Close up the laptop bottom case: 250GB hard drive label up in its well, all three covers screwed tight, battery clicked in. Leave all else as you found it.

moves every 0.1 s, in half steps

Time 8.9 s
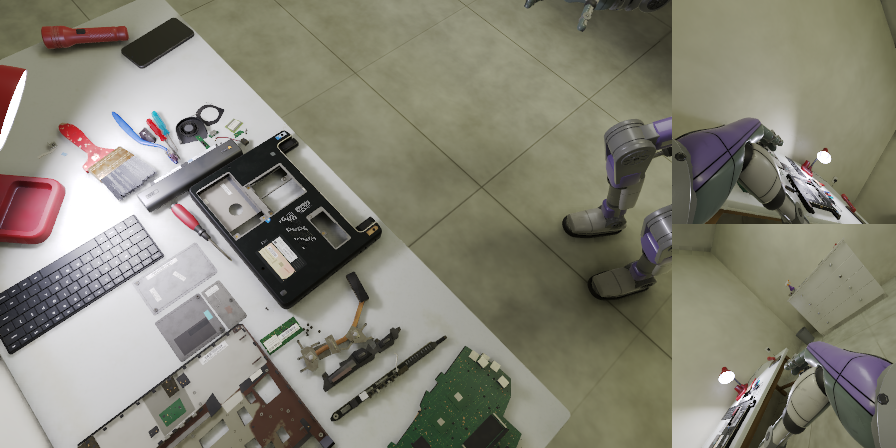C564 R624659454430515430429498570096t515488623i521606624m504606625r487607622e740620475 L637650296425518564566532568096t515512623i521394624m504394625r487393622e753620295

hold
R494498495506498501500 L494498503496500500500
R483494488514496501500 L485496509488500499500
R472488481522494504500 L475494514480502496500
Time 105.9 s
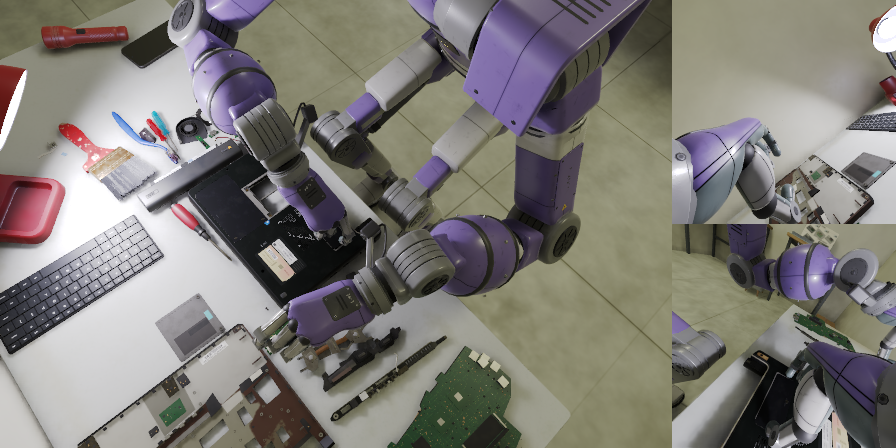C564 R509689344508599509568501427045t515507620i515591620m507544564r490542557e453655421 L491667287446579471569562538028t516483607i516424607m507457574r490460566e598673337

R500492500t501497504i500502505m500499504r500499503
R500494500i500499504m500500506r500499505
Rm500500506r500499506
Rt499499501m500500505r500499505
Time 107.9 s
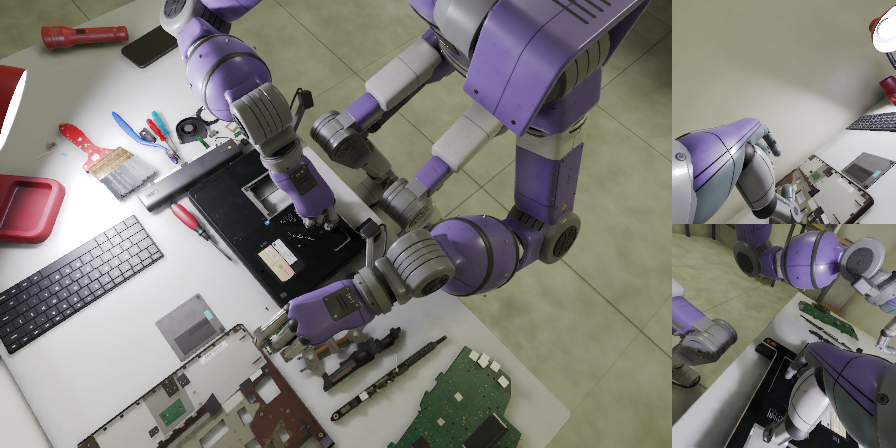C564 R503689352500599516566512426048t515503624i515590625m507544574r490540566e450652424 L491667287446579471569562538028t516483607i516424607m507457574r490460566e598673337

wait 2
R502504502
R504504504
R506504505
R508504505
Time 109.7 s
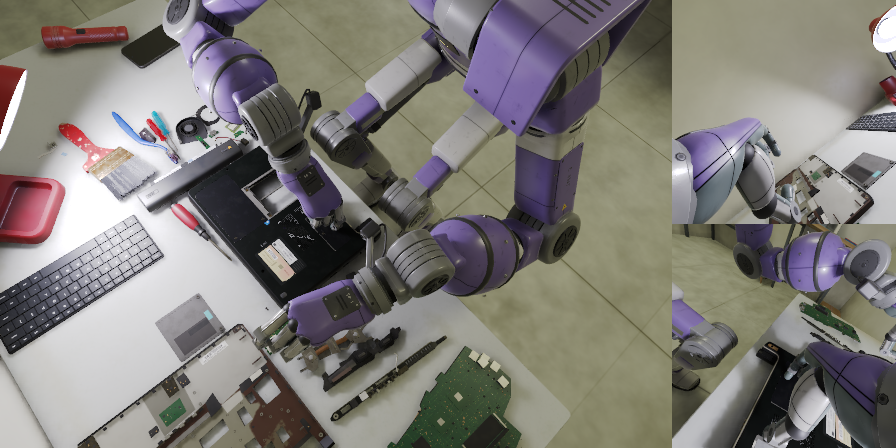C564 R506689352500599516566512426047t515503624i515588625m507544574r490540566e451653422 L491667287446579471569562538028t516483607i516424607m507457574r490460566e598673337

R502514500i500506500
R502516500
R502518502
Ri500508499
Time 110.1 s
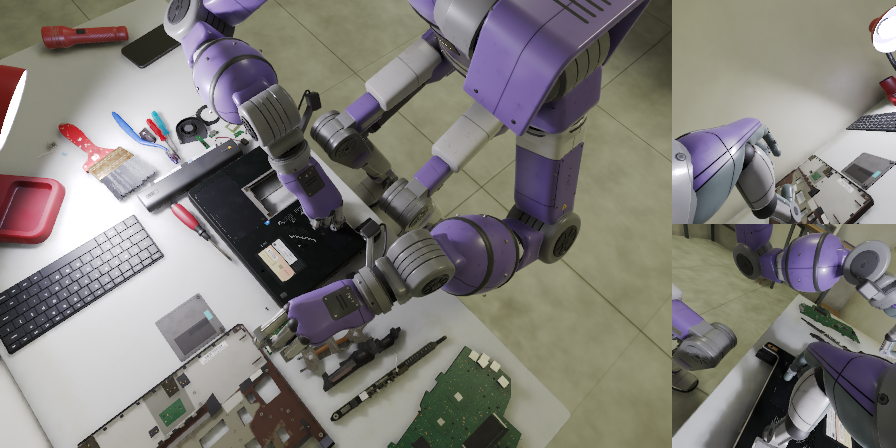C564 R506689351501599514566510425046t515503624i515586625m507544574r490540566e451653423 L491667287446579471569562538028t516483607i516424607m507457574r490460566e598673337

R500518504i501510499
R500520502
Ri501510499
Ri500510499
Ri500511499
Ri500511499
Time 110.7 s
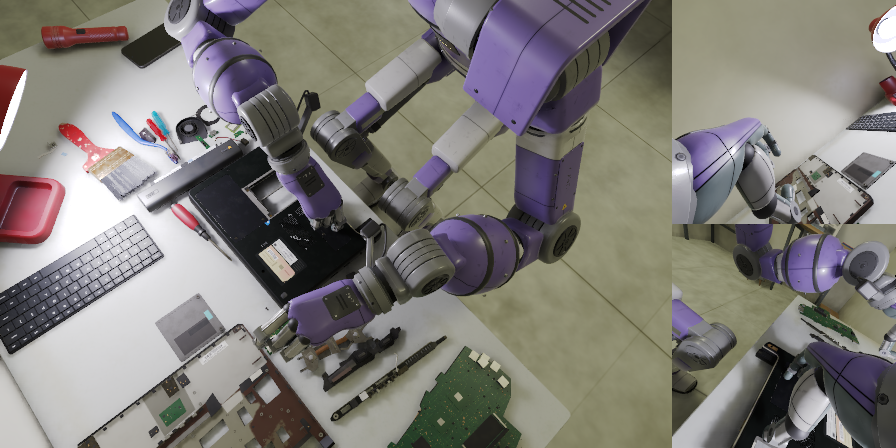C564 R506689351501599514566509425047t515503624i516588625m507544574r490540566e451654423 L491667287446579471569562538028t516483607i516424607m507457574r490460566e598673337

Ri500511499
hold
Ri499511499
Lt500501500i500499500
R500500504 L496502500502500498500t499506506i499494507
R500474502i499508499 L492504501t499510512i499488515
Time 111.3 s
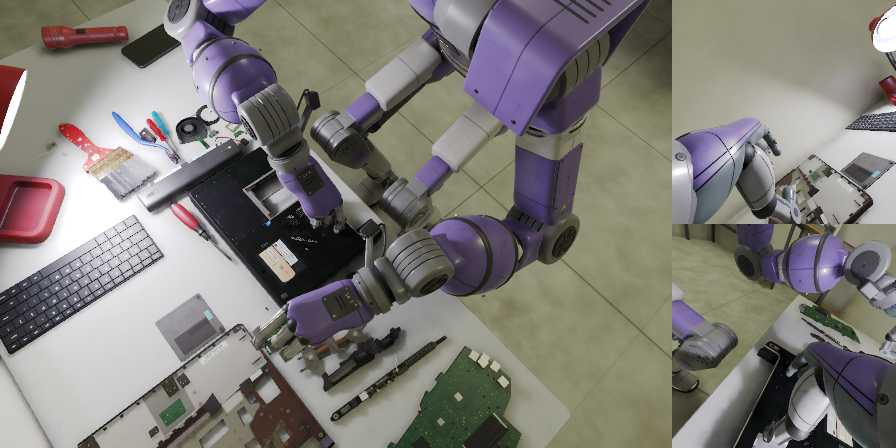C564 R506689352501599515566510426051t515503624i515596624m507544574r490540566e451653423 L491668287446579471569561538030t516485608i516422610m507457574r490460566e597674337

R492450499508508497500i500502500 L486504503505498494500t499510514i499489514
R478440498511520487500i500493501 L483504506507498493500
R470454497516526482500i500491501 L481506506507498493500
R468468497516528480500 L481508506507498493500
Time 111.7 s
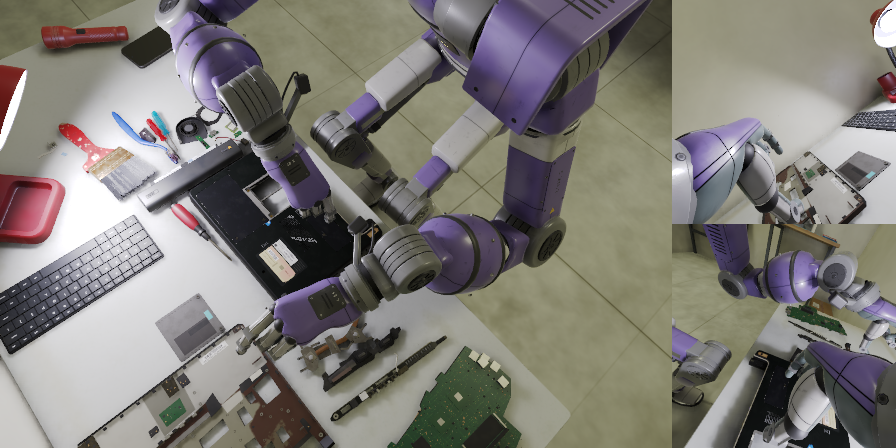C564 R502678352513597523556512418049t515503624i515592625m507544574r490540566e449650422 L488669288451583474572556542046t515494622i515410623m507457574r490460566e592675336

R468478497516528480500 L479508506507498493500t500501501
R468482499516528480500 L479508506507498493500
R468486499516528480500 L481508504507498493500
R470488499514528479500 L481508504507498493500
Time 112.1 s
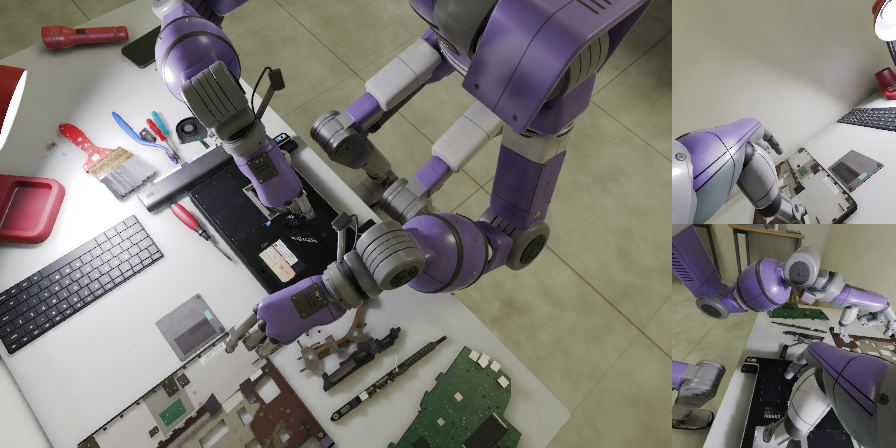C564 R496674351533590529540514409048t515503624i515590625m507544574r490540566e447649426 L484671290456587478574550545047t515495623i515411623m507457574r490460566e586676335

R468488499514530479500 L481506504507498493500
R468488499514528481500 L481506506507498493500
R468488499516528480500 L479506506507498493500
R470488501516528480500 L479508506507498493500
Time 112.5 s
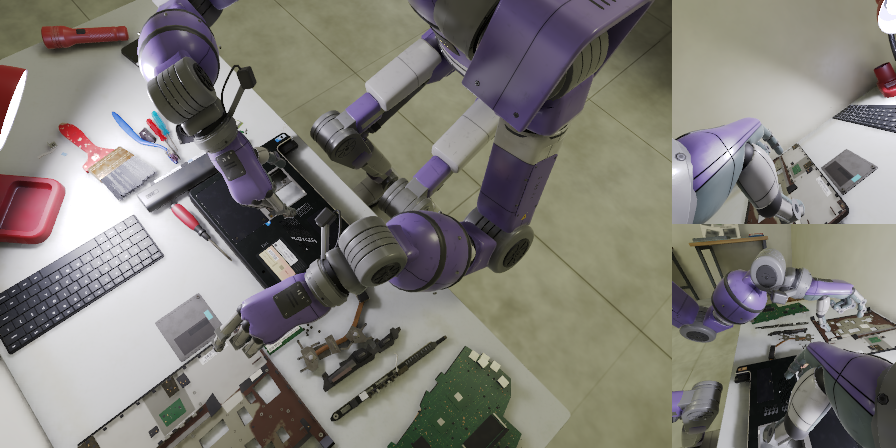C564 R491671351550582529525519405048t515503624i515590625m507544574r490540566e446648431 L480672291460590481576544549047t515495623i515411623m507457574r490460566e579677334

R470490501514528479500 L481508504507498495500
R470490501514528479500 L481506504507498495500
R470488501514528479500 L481506506507498493500
R470488501516528482500 L481506506507498493500
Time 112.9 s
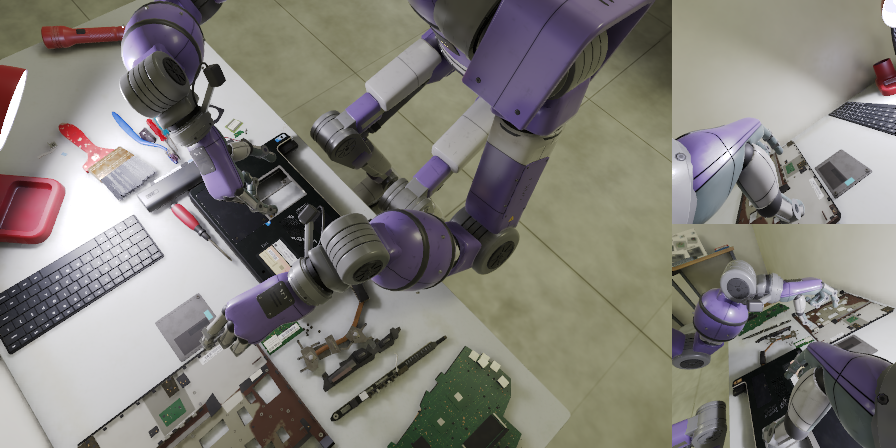C564 R484668351569568524506528404048t515503624i515590625m507544574r490540566e446648435 L476674293466593485577537552047t515495623i515411623m507457574r490460566e573677333

R470490501516526482500 L481508506507498493500
R470488501514528479500 L480506504507498493500
R470490501514528479500 L479508506507498493500
R470490501514528479500 L479506506507498493500
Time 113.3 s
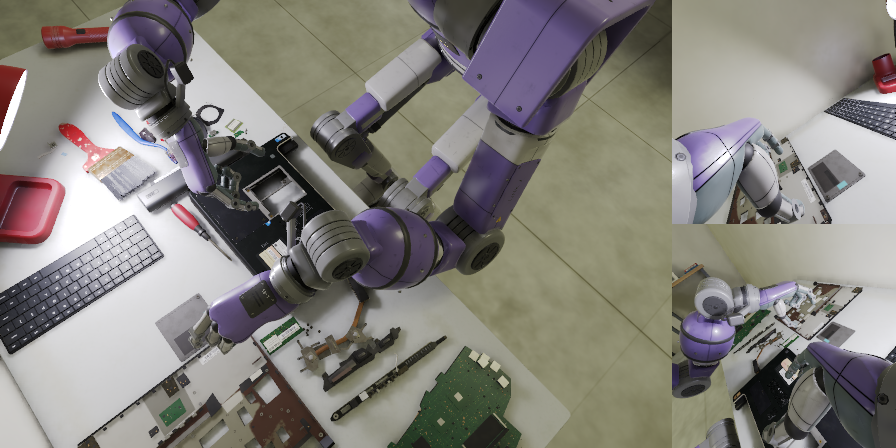C564 R479665351582555515492538408048t515503624i515590625m507544574r490540566e446647439 L472676294471595490578530555047t515495623i515411623m507457574r490460566e566676333

R472490503516528480500e496490522 L481506504507498493500
R470488503516528480500 L481506506507498493500e477492486
R472488503514528479500 L481508506507498493500e482488478
R472490503514528479500 L481508504507498493500e484488478
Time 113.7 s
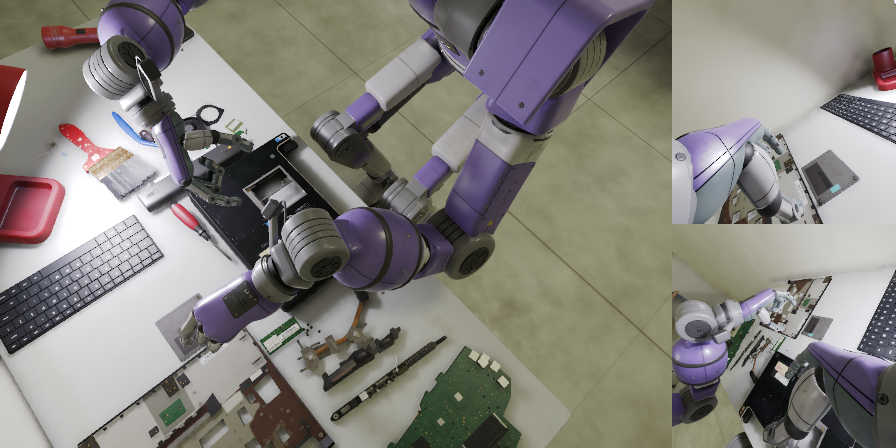C564 R473662352592540502480550416048t515503624i515590625m507544574r490540566e445645444 L468677295476597494579523558047t515495623i515411623m507457574r490460566e561674330

R472488503514528479500 L480506504507498493500e479490486
R472488503514528479500 L480508504507498493500
R474490503516528480500 L481508506507500495500
R474490503516528480500 L481506506507498495500e479490488
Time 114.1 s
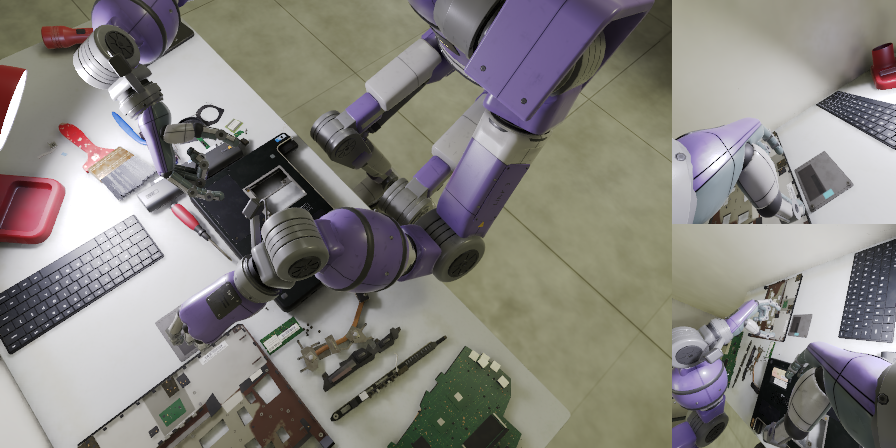C564 R467659352596526486472563428048t515503624i515590625m507544574r490540566e445644448 L464679296481598499579516559047t515495623i515411623m507457574r490460566e556672328

R472488503514528479500 L481508506509498493500e480486482
R474488503514528481500 L481508504507498493500e480486482
R476488504514528479500 L481508504507498493500e480486484
R476488504514528479500 L481508504507498493500e480486484
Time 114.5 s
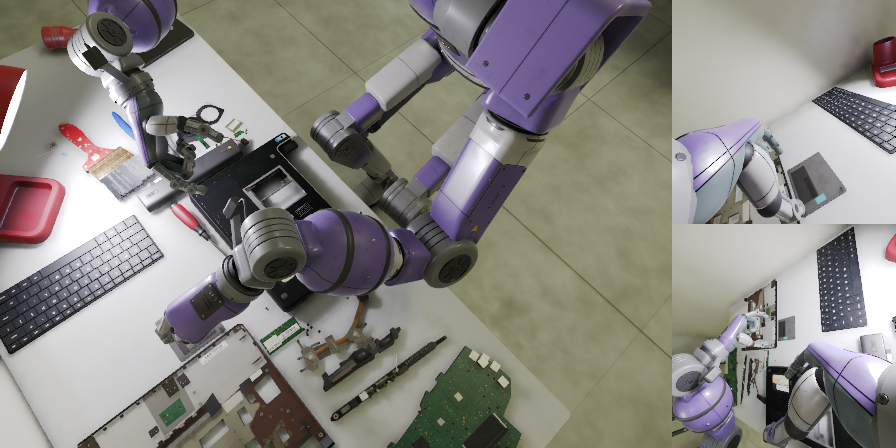C564 R461656352594514468469575441048t515503624i515590625m507544574r490540566e445642453 L460681298487599504579508561047t515495623i515411623m507457574r490460566e552670324

R474488503516528480500 L480508504507498493500e479484486
R474488503516528480500 L481512504507498493500e481486486
R474488503514528479500 L481516506507498495500e483486488
R474488503514528479500 L481520504507498495500e485488490
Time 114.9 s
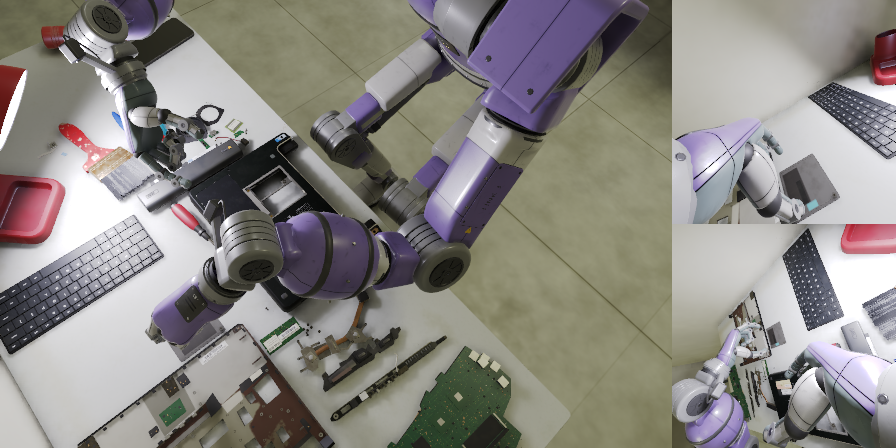C564 R455653352587505451471585456048t515503624i515590625m507544574r490540566e445640457 L456684299492599509578501563047t515495623i515411623m507457574r490460566e548667321

R476486504514528479500 L485522505505500494500e491490491
R476486504516528480500 L490526503504500496500e497494492
R476486504516528480500 L496528500e504500496
R476486502514528481500 L498526500e506504503
